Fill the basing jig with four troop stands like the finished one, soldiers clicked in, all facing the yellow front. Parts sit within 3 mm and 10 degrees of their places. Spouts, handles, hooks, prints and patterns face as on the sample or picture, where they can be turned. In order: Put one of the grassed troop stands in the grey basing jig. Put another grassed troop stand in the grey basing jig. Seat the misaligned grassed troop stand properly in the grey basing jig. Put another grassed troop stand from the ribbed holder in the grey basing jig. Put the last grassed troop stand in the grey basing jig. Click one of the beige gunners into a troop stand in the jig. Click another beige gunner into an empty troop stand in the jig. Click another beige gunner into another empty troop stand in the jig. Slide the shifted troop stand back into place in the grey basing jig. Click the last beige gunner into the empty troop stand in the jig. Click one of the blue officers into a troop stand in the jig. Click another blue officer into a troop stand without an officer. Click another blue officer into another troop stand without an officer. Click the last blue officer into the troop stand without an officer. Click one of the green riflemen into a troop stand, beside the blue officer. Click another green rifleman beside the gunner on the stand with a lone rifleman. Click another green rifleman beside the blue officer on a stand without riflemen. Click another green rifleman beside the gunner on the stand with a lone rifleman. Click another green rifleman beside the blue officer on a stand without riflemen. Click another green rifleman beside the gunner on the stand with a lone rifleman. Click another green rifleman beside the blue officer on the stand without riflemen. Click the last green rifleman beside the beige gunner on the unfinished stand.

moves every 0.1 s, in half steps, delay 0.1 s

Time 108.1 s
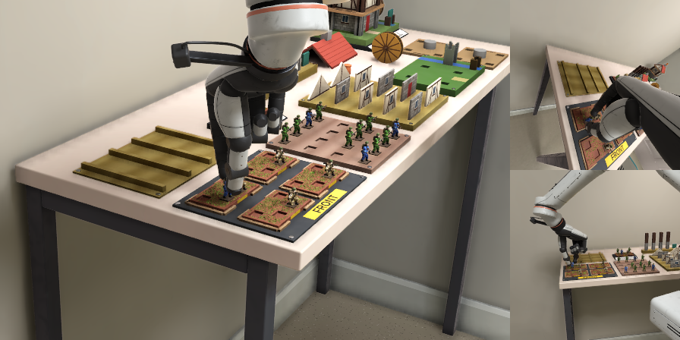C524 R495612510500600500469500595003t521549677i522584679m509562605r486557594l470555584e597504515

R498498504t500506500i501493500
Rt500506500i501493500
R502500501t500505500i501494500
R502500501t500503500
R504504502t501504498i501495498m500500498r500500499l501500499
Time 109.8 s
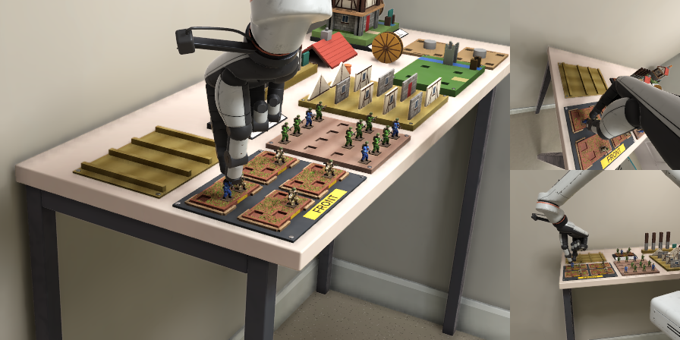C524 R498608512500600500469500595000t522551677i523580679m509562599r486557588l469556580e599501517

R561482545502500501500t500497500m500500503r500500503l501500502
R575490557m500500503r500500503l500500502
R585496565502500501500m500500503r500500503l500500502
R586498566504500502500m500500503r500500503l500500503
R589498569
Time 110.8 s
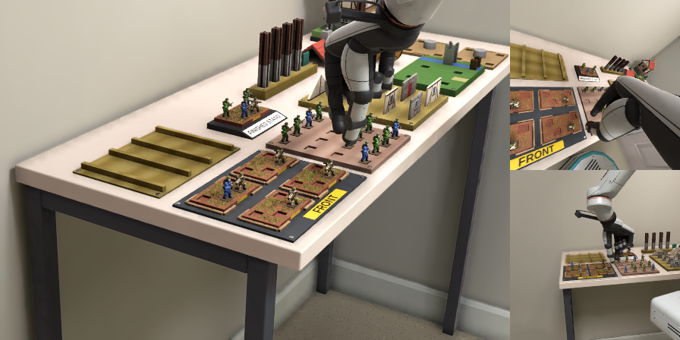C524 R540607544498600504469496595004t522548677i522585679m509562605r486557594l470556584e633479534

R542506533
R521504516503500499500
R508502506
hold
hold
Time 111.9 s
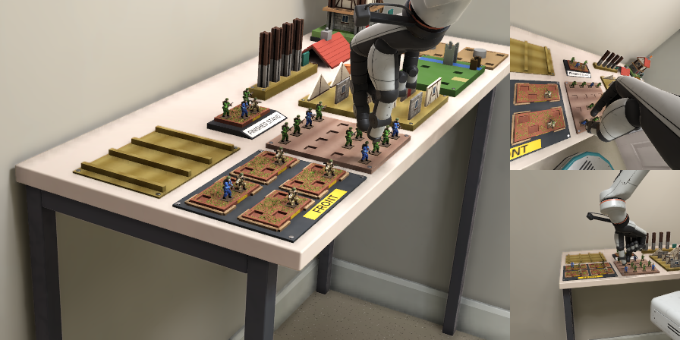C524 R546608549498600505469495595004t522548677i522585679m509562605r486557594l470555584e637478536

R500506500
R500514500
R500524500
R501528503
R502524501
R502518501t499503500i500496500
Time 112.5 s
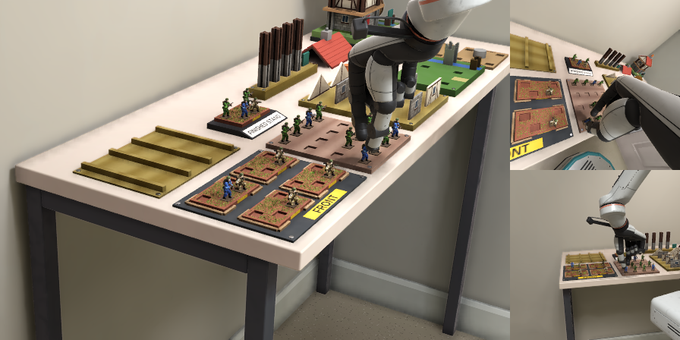C524 R545614549498600505469495595004t522548677i522585679m509562605r486557594l470555584e632479535

R502510501t499505500i500494500
R501504503t500505500i501494500
Rt500505500i500495500
Rt501503498i501495498m500500499r500500499
Rt501504498m500500496r500501496l500501497
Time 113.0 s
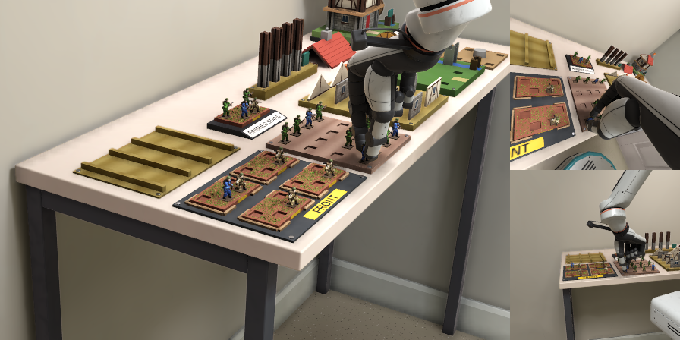C524 R545616549498600505469495595000t521552677i523580679m509562605r486557594l470555584e631479534

Ri501495498m500499495r500500496
R502496501m500500495r500500496l501500496
R502482501m500500496r499501496l500501497
R501466498
R495448491
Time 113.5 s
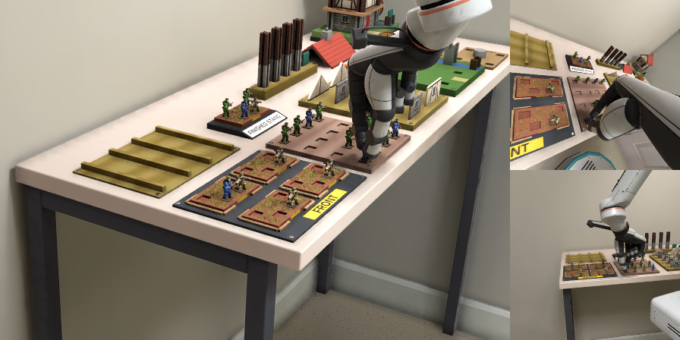C524 R545613549498600505469495595000t521552676i523580679m509562598r486558587l469557579e634479535

R487442481
R473458459500502500500
R459484437501504498500
R446498420
R443500414498502499500
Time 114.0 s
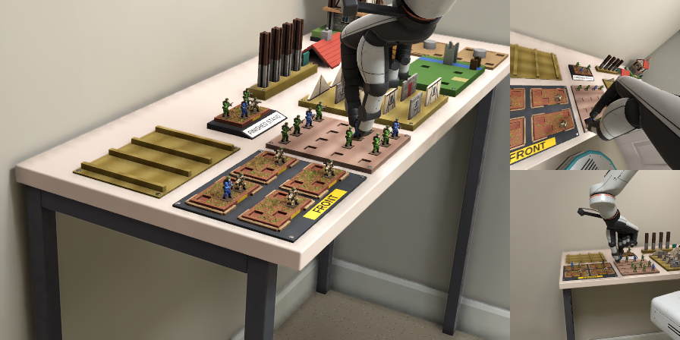C524 R536604535498600506470494595000t521552676i523580679m509562598r486558587l469557579e629480531

R442500412497504501500
R442500412
R442500412498502499500
R443500414498504499500
R448500421
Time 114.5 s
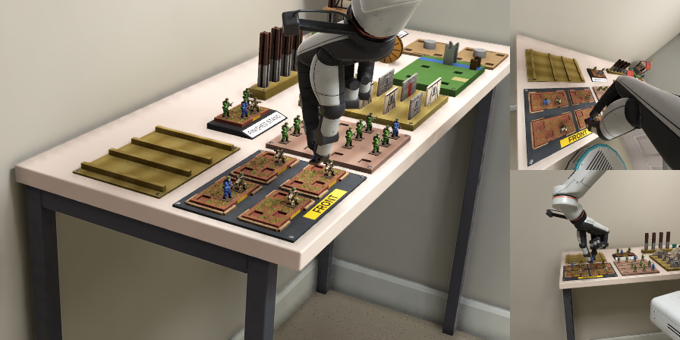C524 R520604510500600506474494596000t521552676i523580679m509562598r486558587l469557579e613490518

R456500433
R471502458498500504500
R486504478
R496504494
R500502500497500501500
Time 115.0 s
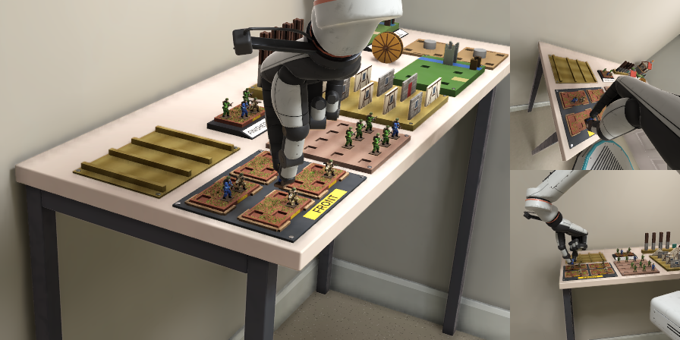C524 R512605499499600506475494597000t521552676i523580679m509562598r486558587l469557579e606497511

hold
hold
hold
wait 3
R503498503
hold
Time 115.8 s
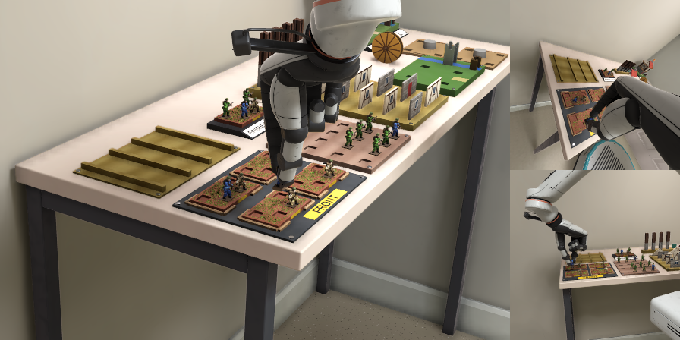C524 R512606499499600505475495597000t521552676i523580679m509562598r486558587l469557579e607497512

hold
hold
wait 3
R504510500500502500500
R504522500
R502530501
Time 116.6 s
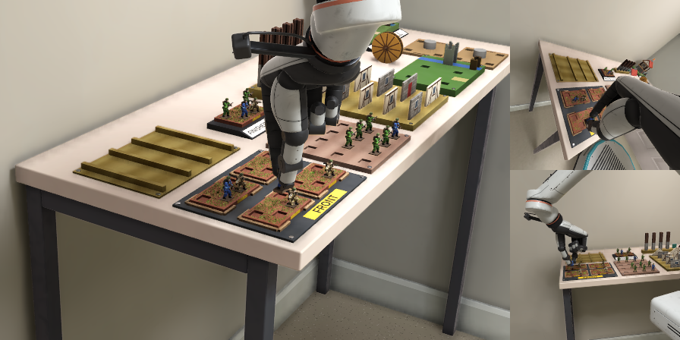C524 R513609499499600505476495597000t521552676i523580679m509562598r486558587l469557579e606498511

R502528501
R504524502
R504516502
R502510501
R502506501
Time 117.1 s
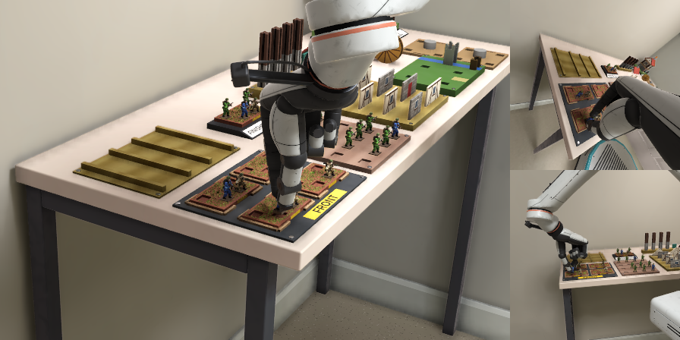C524 R513615499499600505476495597000t521552676i523580679m509562598r486558587l469557579e604500510

hold
hold
hold
hold
Rt500502499i500498499m500500499
R501500503t500501500i500499500m500500499
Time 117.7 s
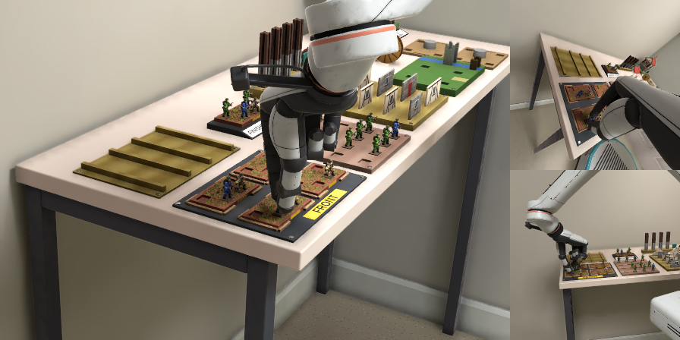C524 R513615499499600505476495597000t521551676i523580679m509562598r486558587l469557579e603500510

Rt500499500i500501500m500500501
Rt500498500i500502500m500500501
Rt500498500i500503500
Rt500497500
Rt500497500i499505500m500500501r500500501l500500501
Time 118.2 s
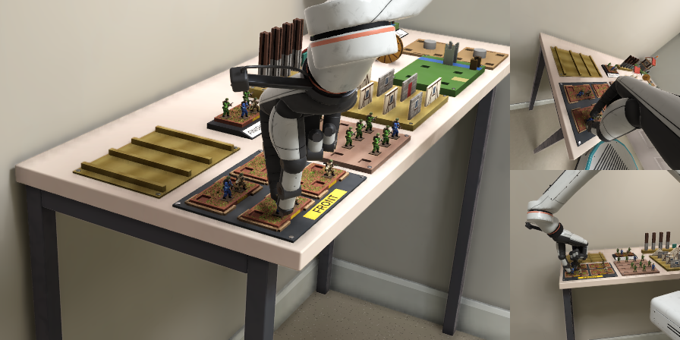C524 R513615499499600505476495597003t521549676i523582679m509562599r486558587l469557579e603500510

Rt500499500m500500503r500500503l500500502
Rm500499504l501498504
Ri500501500m500500503r500500503l501498504
R504490502497496501500m500500503r500500503l501499503
R503478503492488498500r500500503
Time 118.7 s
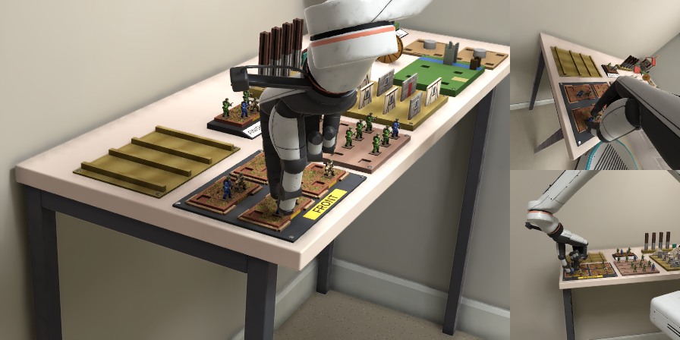C524 R513614499499600503473496596005t521547677i522586678m509562604r486558592l470555584e604500510

R500474504490486498500t500505500i500494500m500500502r500499502
R499486506l500500501
Rt500505500i500494500
Rt500504500i501493500
R504500502t500504500i501494500l501500500
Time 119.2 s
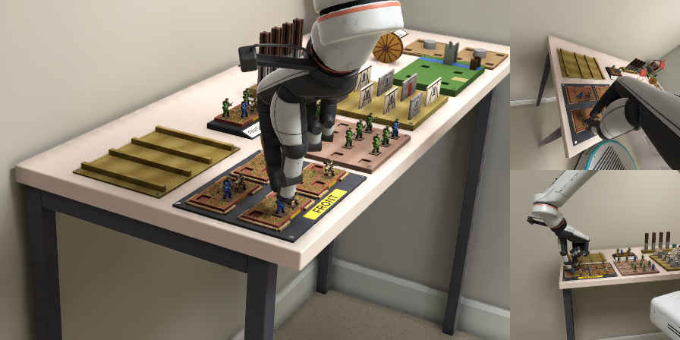C524 R512612500500600500469500595000t521553677i523579679m509562605r486557593l469555585e606496513

Rt500504500i501494499
R504504502t501502499
R504510502t501504498i501495498m500500497r500501497l500501497
R504510502m500499495r500500496l501500496
Rt500504499r500500496l501500496
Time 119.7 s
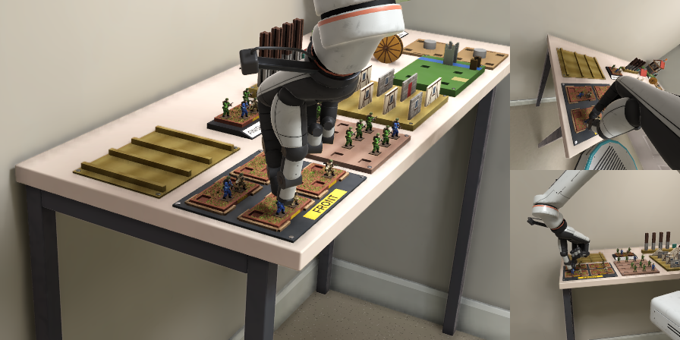C524 R513613500499600500469500595000t522553676i523576679m509562601r486557590l470556581e606497513

R504506502i500496499m500500496r500501496l500501497
hold
Rm500501497r500501498l500501498
R504502502t500502499i500498499m500500499l501500500
R504500502t500501500i500499500m500499502r500499501l501499501
R503490503t500499500i500501500m500499502
R504476506t500498500i500501500
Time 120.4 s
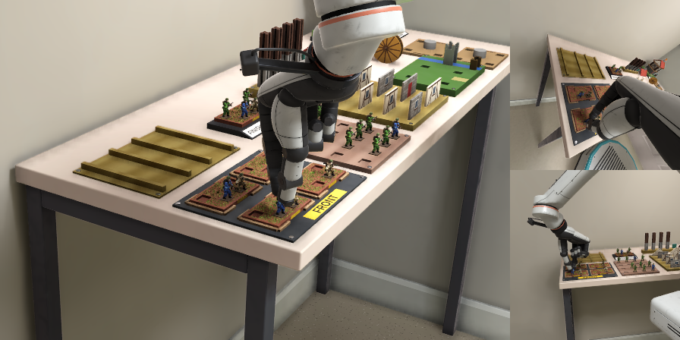C524 R513613500500600500469500595000t521552677i523577679m509561599r486557588l470556579e607496513

R505468522t500498500i500502500
R508470545t500495500i499508500m500500502r500500502l500500502
R512480569i499507499m500500503r500500503
R516492591502500501500t500499500m500500503r500500503l500500502
R517498602m500500503r500500503l500500503
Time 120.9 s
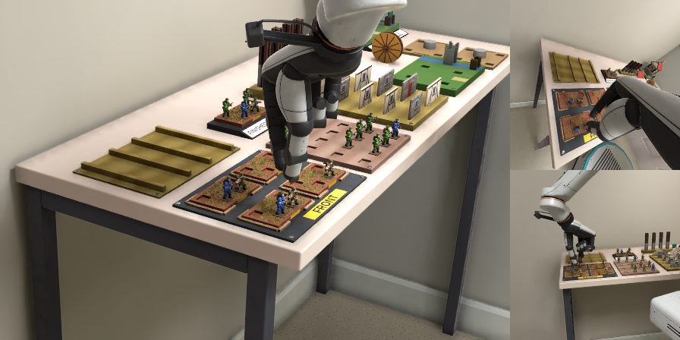C524 R515607515499600500468499595004t521547677i522583678m509561602r486557591l469556582e612490521

R517498602m499501503r500500503
R517496602504500500500l501500502
R517496602
R517498602
R519498603504502502500
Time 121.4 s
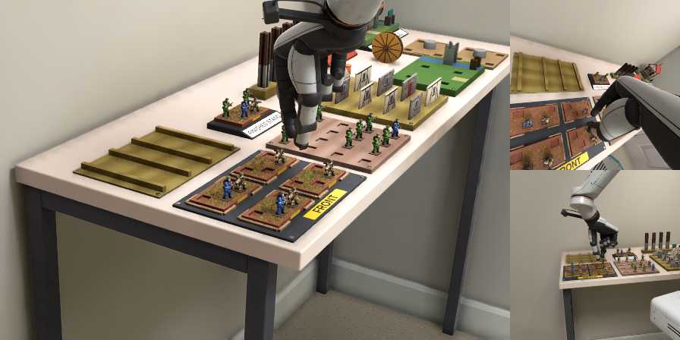C524 R519607540500600502468498595004t521548677i522585678m509562605r486557594l470556584e618485532

R520498606
R517498607504500502500
R516498604504500502500
R516498604
R517500593
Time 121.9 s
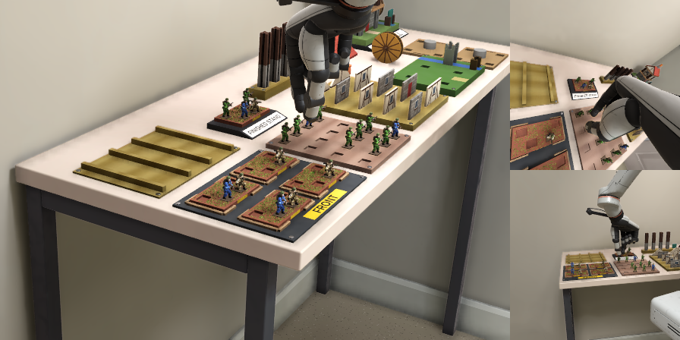C524 R523607569499600503468497595004t521548677i522585678m509562605r486557594l470556584e622482541

R512504578504500502500
R509504553
R504504524
R501502507
hold
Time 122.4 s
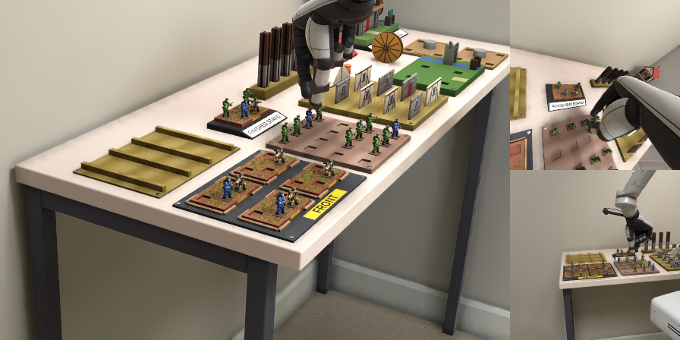C524 R526608584498600504468496595004t521548677i522585678m509562605r486557594l470556584e623482544

R502498501
hold
hold
R500506500
R498514499
R500522500
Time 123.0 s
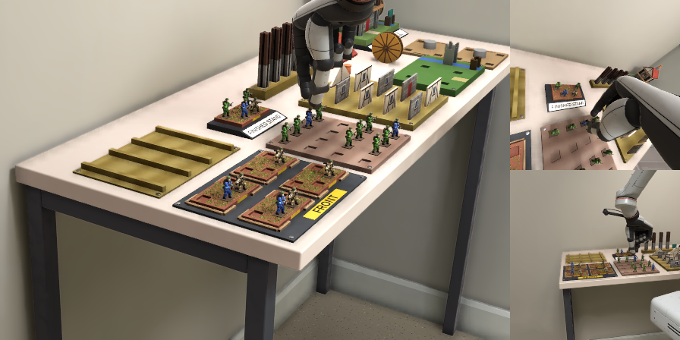C524 R526609584498600504469495595004t521548677i522585678m509562605r486557594l470556584e622483544

R503528499
R503526499
R502516501t500504500i500498500
R502510501t500506500i500496501
R502504501i500496500
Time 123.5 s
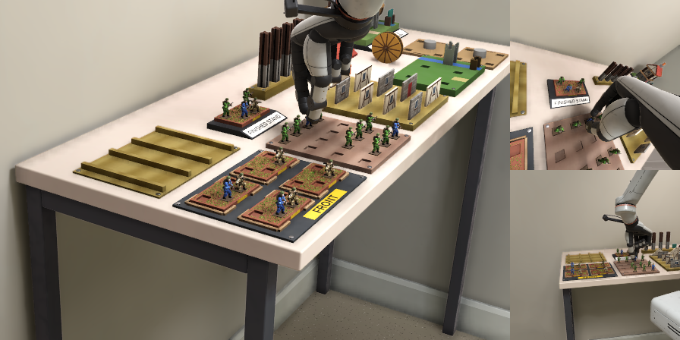C524 R525616584499600505469495595000t521551677i522583678m508562605r486557594l470556584e618484545

Ri501494500
Rt500504498i501495498m500500499r500500499
Rt500505498m500500496r500501496l500500497
Rm500500495r500500496l500500496
R502496501t501505499m500500495r500500496
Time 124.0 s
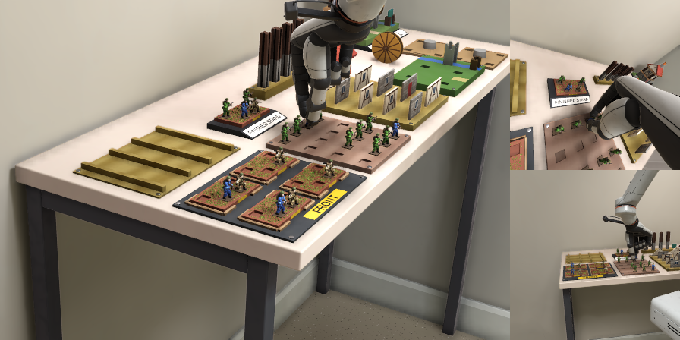C524 R525616584498600505469495595000t521552677i523581678m508562603r486557591l470556583e618484545

R502484501m500500496r499501496l500501497
R501468498
R499452493
R496442485
R490456465500502500500
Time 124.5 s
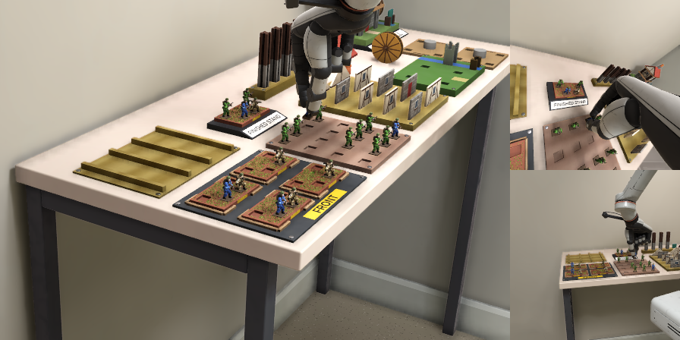C524 R525607582498600505468495595000t521553677i523581678m509563598r486558587l469557579e623482544

R483478442500504500500m500499498l501500499
R474494422501504498500
R469498409
R471500405500504500500
R471500405
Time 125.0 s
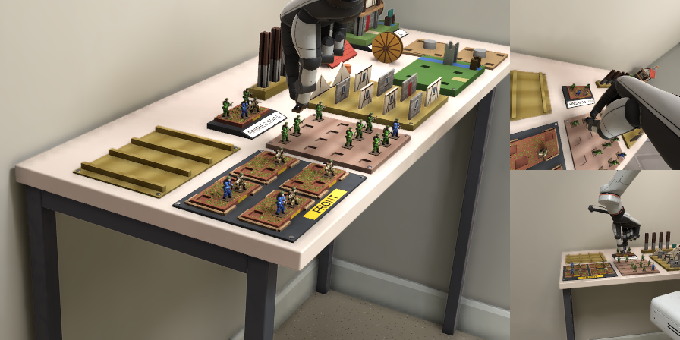C524 R518604561498600506472494596000t521553677i523581678m509562597r486558587l470557578e618484537

R471500405498504499500
R470500407
R474500418498502499500
R479500435497502501500
R488502459497502501500
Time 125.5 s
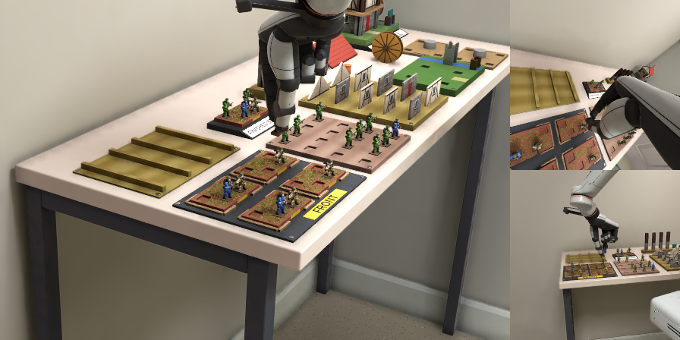C524 R510604537499600506475494597000t521553677i523581678m509562597r486558587l470557578e610490527

R495506482
R500506496
hold
hold
hold
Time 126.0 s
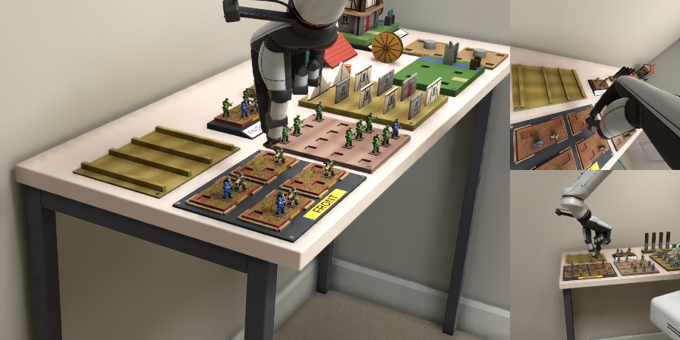C524 R509605535499600505476495597000t521553677i523581678m509562597r486558587l470557578e608491526

hold
hold
hold
R502510501t502505498i500497499
R501522498500502500500
R501530498
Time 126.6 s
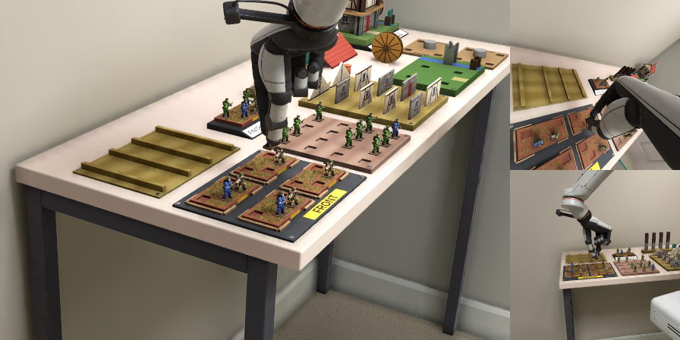C524 R509608534499600505476495597000t522553676i523581678m509562597r486558587l470557578e607492526

R503528499
R504524502
R504516502
R502510501
R502506501
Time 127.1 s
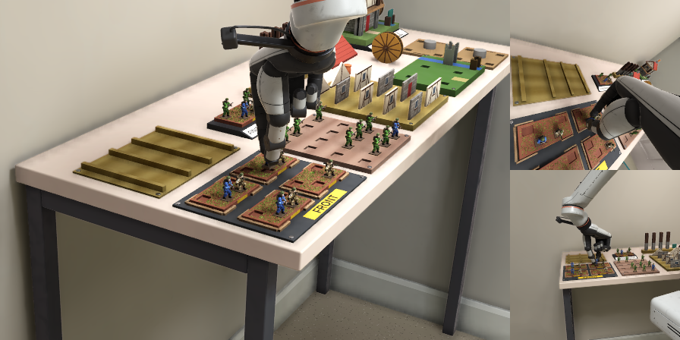C524 R509614534499600505477495597000t522553676i523582678m509562597r486558587l470557578e604494525

hold
hold
hold
Rt500502500i500498500
R503500503t500499500i500499500
Ri500501500
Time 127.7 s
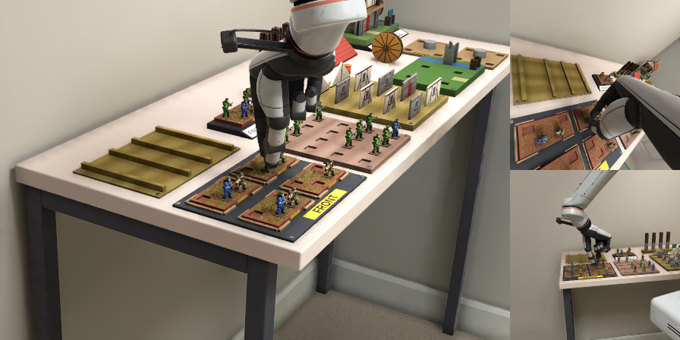C524 R509615534499600505476495597000t522552677i522582679m509562597r486558587l470557578e604494525

Rt500499500i500502500
R502498501t500498500i499503500
Rt500497500i499504500
Rm500500501r500500501l500500501
Rt500498500i500502500m500500503r500500503l500500502
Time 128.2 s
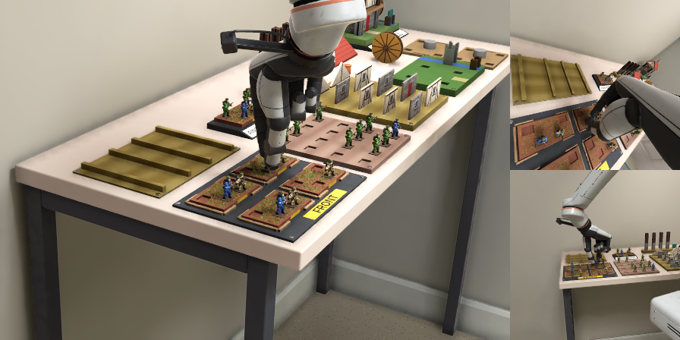C524 R509615534499600505476495597004t522549677i522585678m509562597r486558587l469557578e604495525

Rm500499505
Rm500499505r500500503l500500502
R503490503497496501500m499500503r500500503l500500502
R502478505492488498500m499500503r500500503l500500502
R503476508490486498500t500505500i501494500m499501503r500499503l501498503
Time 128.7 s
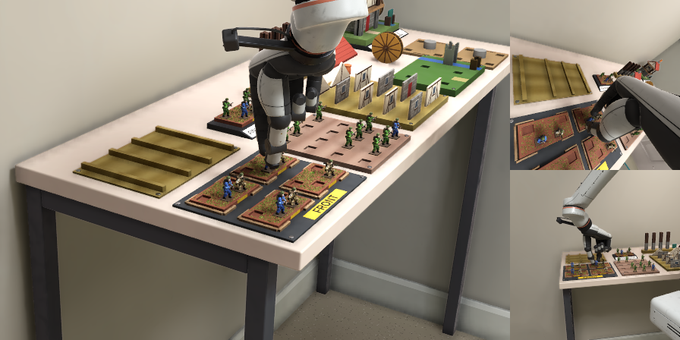C524 R509612535499600501471498596004t522548677i522586678m508561604r486558592l469557582e606493526

R502488510
R503498508498498499500i501494500l501499502
R501500503t500504500i501494500
R502500501t499504500i500494500m501500500
Rt499504500i500494500
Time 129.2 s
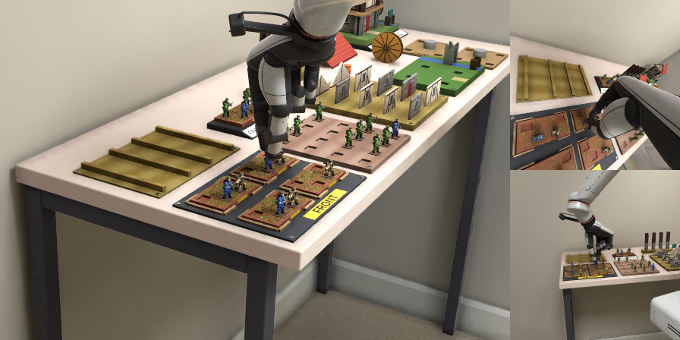C524 R509612536500600500469500595000t522554677i524577679m508562605r486557594l470555585e607491528

R504504502t500502499i500497498l501500499
R505510503t501503499i501496498m500500496r500501497l501501497
R505510503r500500496l501500496
R504506502i500497499m500500495r500500496l500500496
Rm500500496r500501496l500501497
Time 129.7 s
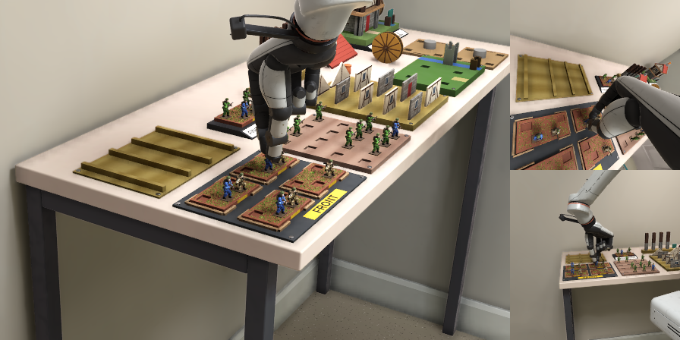C524 R509613536500600500469500595000t521553677i523576678m509562600r486557589l470556580e607492528

hold
hold
R504502502t500502499i500499499
R505496503t500501500i500499500m500500501r500499501l500499501
R506482505t500499500i500501500
R511468509t500498500i500501500
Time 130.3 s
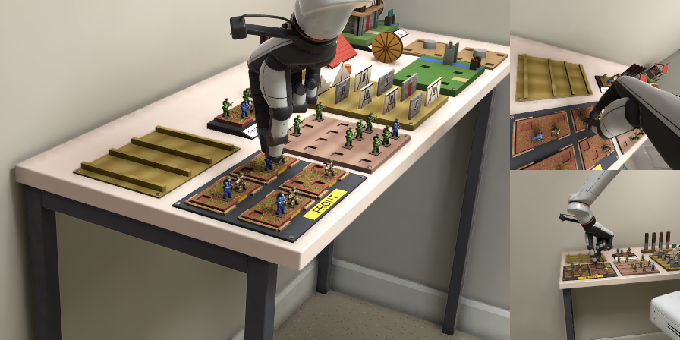C524 R509611536500600500469500595000t521552677i523577678m509562599r486557588l469556580e608491528

R531468523t500497500i500504500m500500501
R552478539502500501500t500495500i499508500m500500503r500500503l501500502
R571488557t500497500m500500503
R582494566502500501500m500500503r500500503l501500502
R587496569m500500503r500500503l500500502
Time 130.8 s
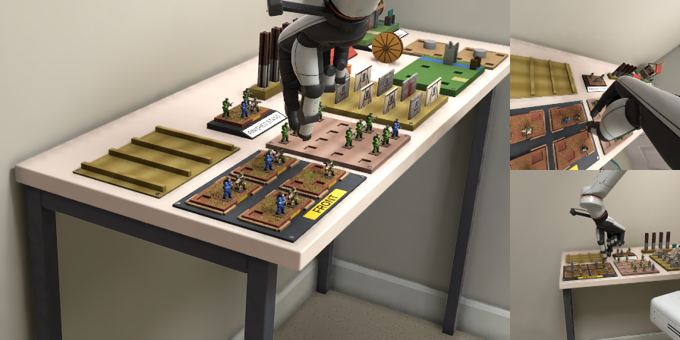C524 R524607548499600501469499595004t521548677i523584678m509562603r486557591l470556582e622483534

R587498569504500500500l500500502
R589498569l500500502
R590498568
R586498568504502500500m500500501
R586500568
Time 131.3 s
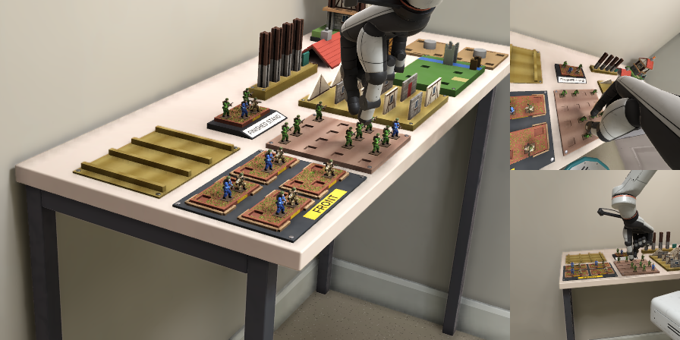C524 R548607566498600503469497595005t521548677i522585678m509562605r486557594l469556584e642476540

R573502558
R557506544503500499500
R532506526
R514504513
hold
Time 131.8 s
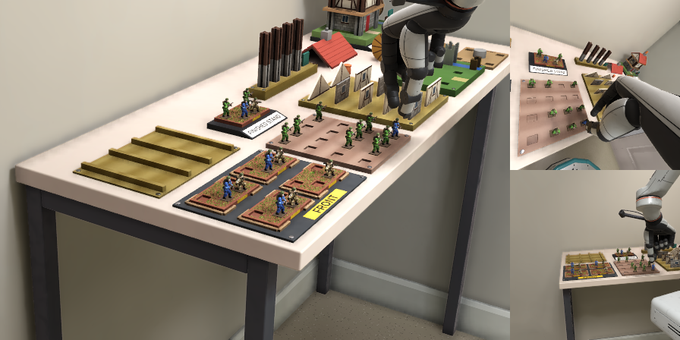C524 R561608577498600504468496595005t521548677i522585678m509562606r486557594l469556584e653475541

R502500501
R500500500502500501500
hold
hold
hold
hold
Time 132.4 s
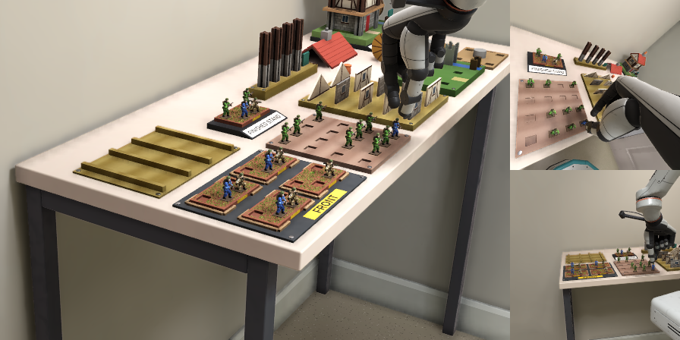C524 R561608577498600505469495595005t521548677i522585678m509562606r486557594l469556584e653475541

hold
R501500498
hold
R500500500
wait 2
R500506500
R500514500
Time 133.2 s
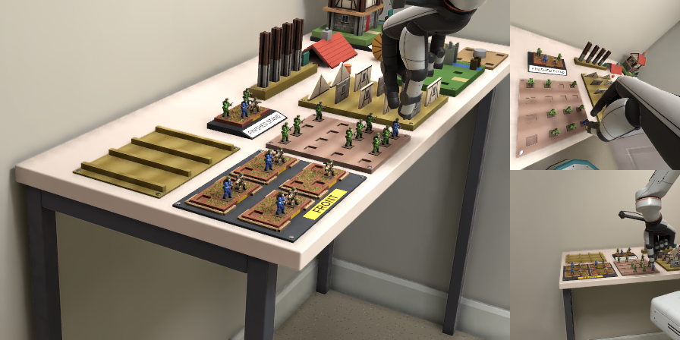C524 R561609576498600505469495595005t521548677i522585678m509562606r486557594l469556584e652475541

R500524500
R500528500
R500526500
R502516501t500504500i500497500
R502510501t500506500i500495500
